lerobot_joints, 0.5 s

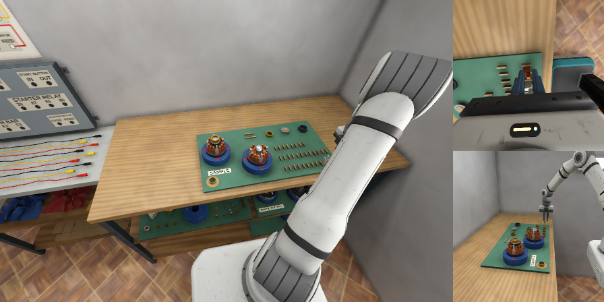R joints 48 37 96 0 47 40, 437 -426 68, 0 0 -100, -100 -2 0, 14. Torso joints 451. Base. Camera 1 137 680, 66 -11 -74, -17 -99 0
{"j1.pos": 48.4, "j2.pos": 37.3, "j3.pos": 95.8, "j4.pos": 0.0, "j5.pos": 46.8, "j6.pos": 40.4, "grip.pos": 13, "t1.pos": 450.6, "forward.pos": 0.0, "left.pos": 0.0, "turn_left.pos": 0.0}

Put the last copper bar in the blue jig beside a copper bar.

{"j1.pos": 48.4, "j2.pos": 37.3, "j3.pos": 95.8, "j4.pos": 0.0, "j5.pos": 46.8, "j6.pos": 40.4, "grip.pos": 0, "t1.pos": 450.6, "forward.pos": 0.1, "left.pos": 0.0, "turn_left.pos": 0.0}
